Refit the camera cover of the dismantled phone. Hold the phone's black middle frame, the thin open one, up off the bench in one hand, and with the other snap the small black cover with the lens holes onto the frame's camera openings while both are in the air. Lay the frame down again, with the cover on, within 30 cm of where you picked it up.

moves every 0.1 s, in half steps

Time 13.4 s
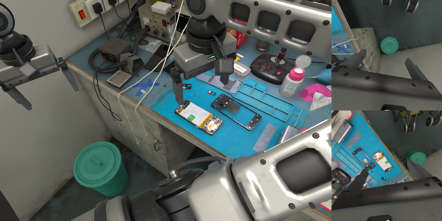C553 R514594331500600500411500454110e565542280 L419596336500600500411500455110e377552278

hold
R500502500500498500500
R503504501500496500500
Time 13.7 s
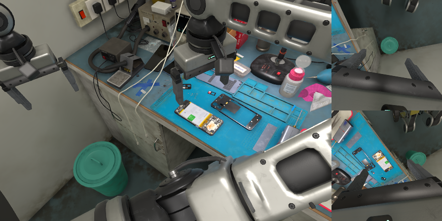C553 R514594331500600500411500454110e565542280 L419596336500600500411500455110e377552278

R507506503500490500500
R511510502500482500500
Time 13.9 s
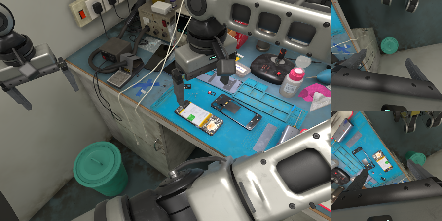C553 R514594331500600500412500453110e566543281 L419596336500600500411500455110e377552278

R515514504500474500500
R521520505500468500500
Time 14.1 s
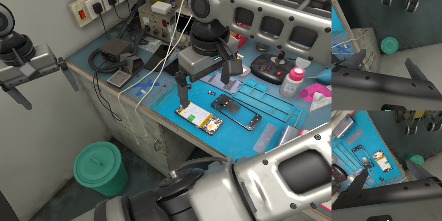C553 R516596332500600500418500443110e567545281 L419596336500600500411500455110e377552278

R523522506500466500500
R523522506500464500500 L500500500500500500480
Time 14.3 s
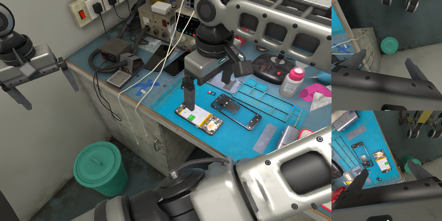C553 R519598332500600500425500433110e569548281 L419596336500600500411500455110e377552278

R523522509500462500500 L500502500499498498500
R523524509502462499500 L503504501498498497500
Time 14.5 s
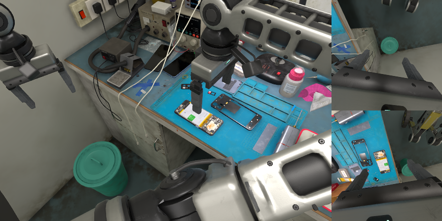C553 R521600333500600500435500424110e570551280 L419596336500600500411500454090e377552278

R523524506502462499500 L506506501497494492500
R523522506500462500500 L507510500495492486500
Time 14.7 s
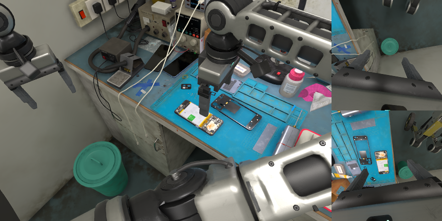C553 R524603334500600500447500415110e571553279 L420597336503600499412502453090e377553279

R524522508499462498500 L508514502492488481500
R524524508499462498500 L511518502490484478500
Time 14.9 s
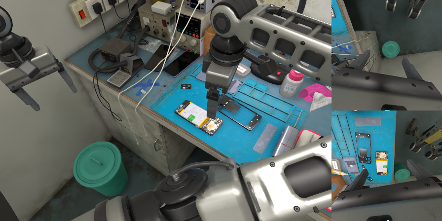C553 R526605335500600500459500409110e571554279 L421598336510599496414506449090e376555279

R524524508500462500500 L514520503489480473500
R523522506500462500500 L514520503488480472500
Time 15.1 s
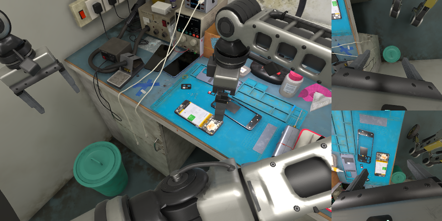C553 R528607335500600499469499405110e572555278 L422600336516598494417510444090e374558279

R523522506502462499500 L512520504487480470500
R524522508502462499500 L515520504487480470500
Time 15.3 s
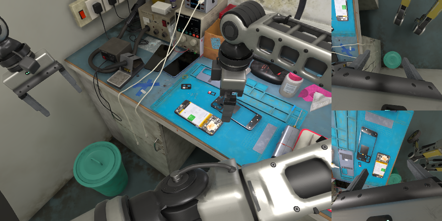C553 R531610336500600500486500401110e572556277 L424602337530595490425518436090e373562280

R524522508500462500500 L515520504488480472500
R523524506500462500500 L515520504488480472500
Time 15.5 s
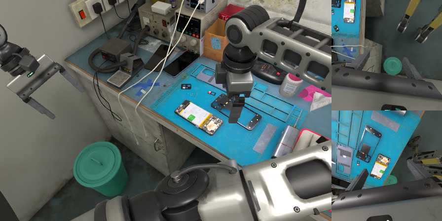C553 R534613337500600500500500400110e573556276 L425605337541591489432522430090e371566280

R523524506500462500500 L513520505488480472500
R524522508500462500500 L513518505487480470500
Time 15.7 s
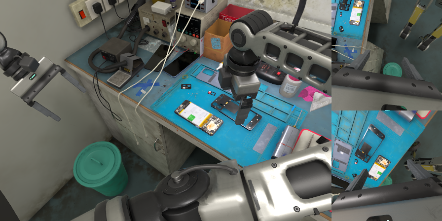C553 R536615337500600500515500401110e573557276 L427607338551585488440525424090e369570280

R524522508500462500500 L514518507487480470500
R523524506500462500500 L514518507488480472500e479536487
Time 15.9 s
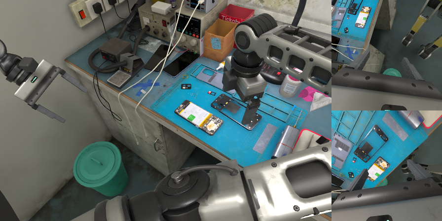C553 R539618338500600500528500404110e573557275 L429609338561578488449528419090e367575279

R523524506502462499500 L513518505488478472500
R523522506502462499500 L513518505488480472500
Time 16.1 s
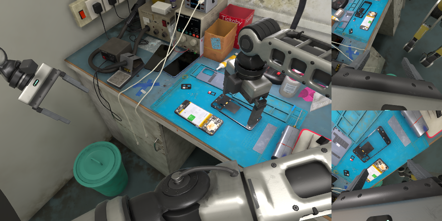C553 R541621339500600500541500409110e574558275 L430611339569571490458529414090e365579278

R522522507500462500500 L512516507490480471500
R522522507500462500500 L512516507488480472500
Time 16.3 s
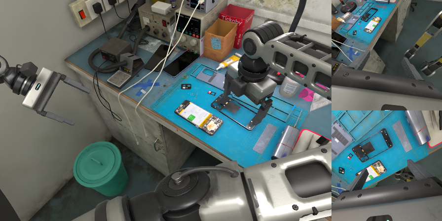C553 R544623340500600500554500416110e574559274 L431612340577563493468529410090e363584277

R521520505500466500500 L509514506490482475500
R518516505500474500500 L509510506491486480500
